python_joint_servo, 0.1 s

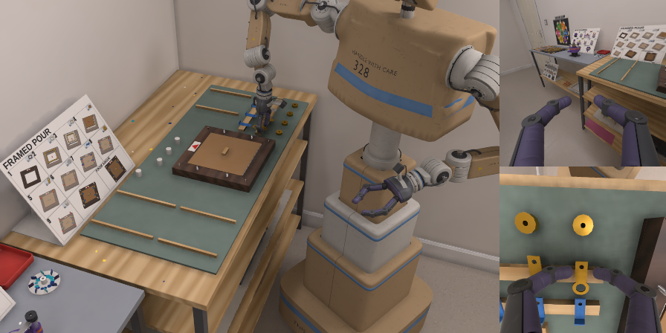R joints 47 87 -103 121 -39 -27 81, 137 -455 820, -1 0 -100, 87 50 0, 27, tips 0 -22 130, 0 22 131. L joints -34 27 -27 130 16 -15 95, 331 179 969, 91 -33 -27, -34 -94 0, 34, tips 0 25 146, 0 -25 146. Torso joints 590. Base. Camera 1266 808 1937, -51 -61 -61, -77 64 1
right.servo_j([0.828, 1.519, -1.795, 2.104, -0.685, -0.463, 1.418])
right.gripper.move(0.027)
right.move_thumb(0.000, -0.022, 0.130)
right.move_index(0.000, 0.022, 0.131)
left.servo_j([-0.592, 0.465, -0.476, 2.272, 0.280, -0.256, 1.654])
left.gripper.move(0.034)
left.move_thumb(0.000, 0.025, 0.146)
left.move_index(0.000, -0.025, 0.146)
torso.move(0.590)
base.move(0.000, 0.000, 0.000)

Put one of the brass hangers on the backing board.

right.servo_j([0.824, 1.518, -1.798, 2.102, -0.675, -0.465, 1.412])
right.move_thumb(0.000, -0.022, 0.131)
